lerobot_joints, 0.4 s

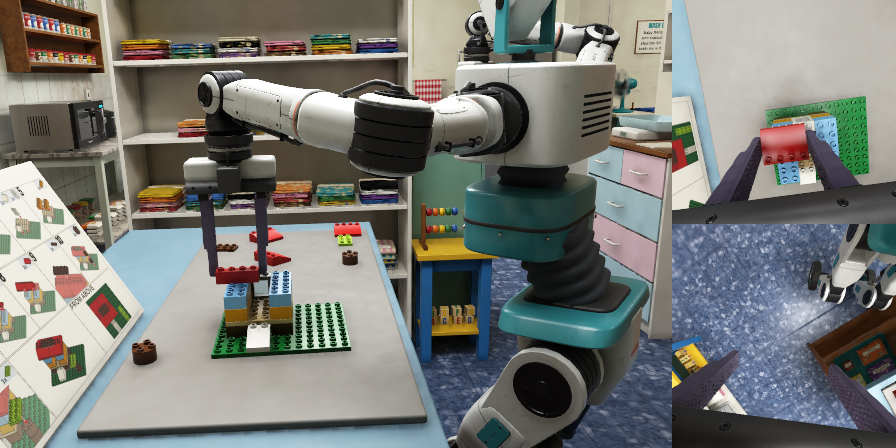R joints -7 114 30 112 -59 100 -147, 340 -378 1080, 0 0 -100, 0 100 0, 128. L joints 83 103 -74 111 -85 98 -38, 298 520 944, 0 0 -100, -73 -68 0, 63. Torso joints 322. Base. Camera -353 1082 1222, 61 -75 -25, -78 -62 -3
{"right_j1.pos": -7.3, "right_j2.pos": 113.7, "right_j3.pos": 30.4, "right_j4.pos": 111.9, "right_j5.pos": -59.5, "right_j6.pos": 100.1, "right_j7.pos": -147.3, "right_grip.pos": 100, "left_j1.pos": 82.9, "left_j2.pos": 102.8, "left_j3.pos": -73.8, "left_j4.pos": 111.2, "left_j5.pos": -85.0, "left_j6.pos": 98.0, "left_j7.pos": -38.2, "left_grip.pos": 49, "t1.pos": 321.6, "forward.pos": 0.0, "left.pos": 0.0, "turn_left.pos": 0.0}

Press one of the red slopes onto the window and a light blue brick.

{"right_j1.pos": -7.7, "right_j2.pos": 114.3, "right_j3.pos": 30.6, "right_j4.pos": 111.7, "right_j5.pos": -59.2, "right_j6.pos": 99.8, "right_j7.pos": -147.3, "right_grip.pos": 100, "left_j1.pos": 81.7, "left_j2.pos": 102.8, "left_j3.pos": -75.2, "left_j4.pos": 111.0, "left_j5.pos": -85.5, "left_j6.pos": 95.7, "left_j7.pos": -38.4, "left_grip.pos": 41, "t1.pos": 320.7, "forward.pos": 0.0, "left.pos": 0.0, "turn_left.pos": 0.0}
